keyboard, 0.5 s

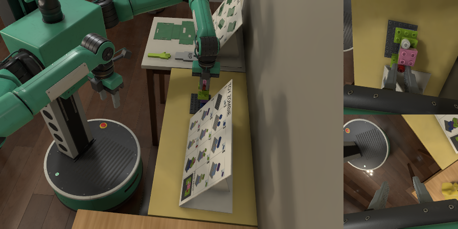R -207 731 704, 1 100 1, 80 0 -61, 51. L 137 916 961, 0 100 -1, 99 0 -10, 15. Camera 1061, 0 75 66, 100 0 0

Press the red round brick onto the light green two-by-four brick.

L> a1 f2 x15
